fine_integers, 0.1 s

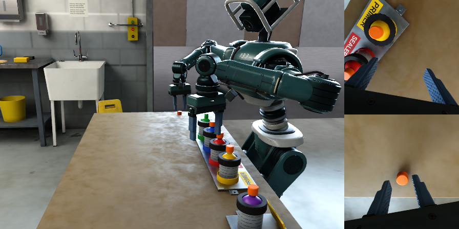R 333 -311 41, -3 0 -100, 98 22 -3, 39. L 330 405 158, 0 1 -100, 88 47 0, 84. Base. Camera 507 1292 490, -8 -95 -29, -100 8 1
33284,-31095,4115,-19469,-24354,278,3889,33030,40475,15847,-16112,-26874,-145,8402,0,0,0

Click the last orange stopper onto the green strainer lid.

33327,-31175,3515,-19643,-24353,185,3889,33030,40477,15842,-16118,-26869,-142,8402,-20,9,0
